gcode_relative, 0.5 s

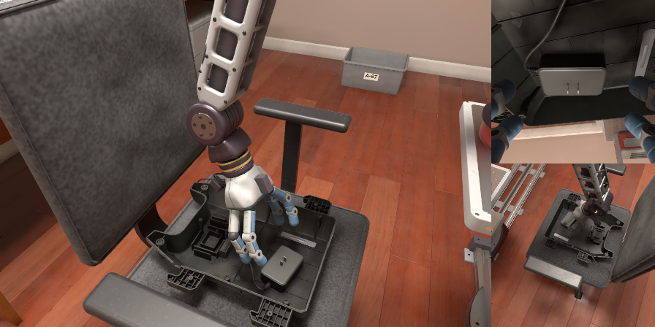R 694 208 558, -47 11 -88, -20 -98 -1, 98, tips 18 -57 147, 18 56 147, -18 56 147, -18 -56 147. Base. Camera 552 634 1085, 33 -72 -61, -91 -41 -1

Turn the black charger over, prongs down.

G91 G1 X-4.0 Y2.6 Z-16.5 A1.3 B9.6 C-0.9 S98.0
